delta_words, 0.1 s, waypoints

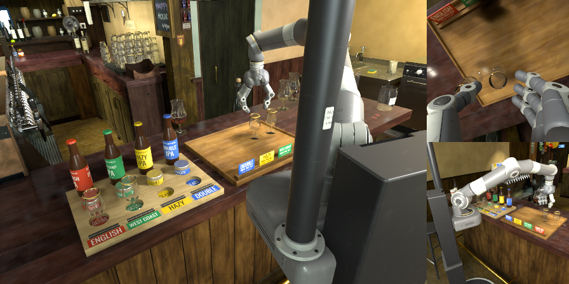R 178 451 1229, 0 100 0, -99 0 -11, 67, tips 0 -46 176, 30 44 178, 0 44 178, -30 44 178. Base. Camera 622, -2 46 89, 100 4 0

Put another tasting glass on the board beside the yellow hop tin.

R left 3 down 52 tipaway 0 close 1t500500500i500500500m500501500r500500500 B500500500
